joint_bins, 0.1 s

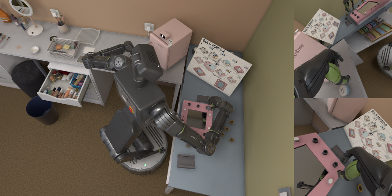R joints 35 44 -38 90 79 -66 -41, 491 -203 84, 0 4 -100, 44 90 4, 32, tips 15 23 124, 23 71 125, 6 70 125, -10 40 66, -21 39 60. L joints -52 49 43 136 79 -64 -28, 254 339 137, -1 0 -100, -78 63 0, 37, tips 15 -12 124, 15 -82 125, 6 -44 74, -9 -41 66, -21 -39 60. Torso joints 443. Base. Camera -281 -530 1441, 27 41 -87, 84 -55 0

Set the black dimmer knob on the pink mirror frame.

137 119 127 110 123 129 128 86 128 128 128 128 128 128 128 128 128 128 128 128 128 128 128 128 128 128 128 128 128 128 97 128 128 128 128 128 128 128 128 128 128 128 128 128 128 128 128 128 128 128
